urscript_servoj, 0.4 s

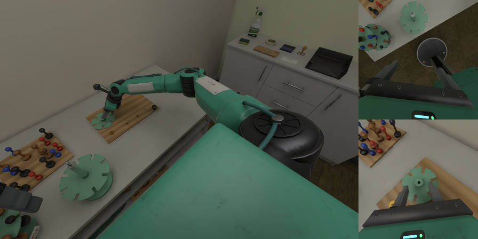R joints 68 31 -85 63 97 -39 -33, 793 -153 72, 39 52 -76, 81 -59 1, 54. L joints 108 38 -73 134 -60 100 -117, 336 123 430, 0 0 -100, -61 -79 0, 110. Torso joints 703. Base. Camera 109 -55 688, 44 -45 -78, -71 -70 0
servoj([1.1847, 0.5394, -1.4871, 1.0958, 1.6907, -0.6765, -0.5756]) # right
rq_move(130) # right
servoj([1.8775, 0.6707, -1.2654, 2.3372, -1.0516, 1.7400, -2.0493]) # left
rq_move(0) # left
set_torso([0.703])
set_base([0.000, 0.000, 0.0000])

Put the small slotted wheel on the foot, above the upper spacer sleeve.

servoj([1.1765, 0.5246, -1.4828, 1.0752, 1.6919, -0.6736, -0.5865]) # right
set_base([0.000, 0.000, 0.0001])
